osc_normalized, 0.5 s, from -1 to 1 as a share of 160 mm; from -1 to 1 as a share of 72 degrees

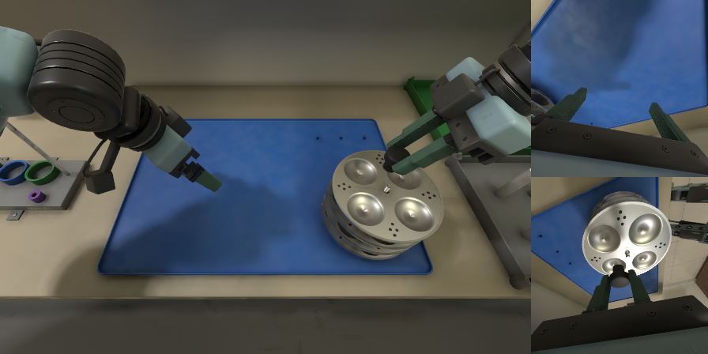R 407 -197 183, 6 43 -90, -99 11 -1, 32. L 446 130 110, 24 -24 -94, 70 71 0, 110. Base. Head 0 56. Camera 191 0 443, 56 0 -83, 0 -100 0

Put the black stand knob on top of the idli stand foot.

[-0.112, -0.001, -0.055, 0.006, 0.001, -0.046, 0.63, 0.000, 0.000, 0.000, 0.000, 0.000, 0.000, -1.00, 0.000, 0.000, 0.000, 0.000, 0.000]
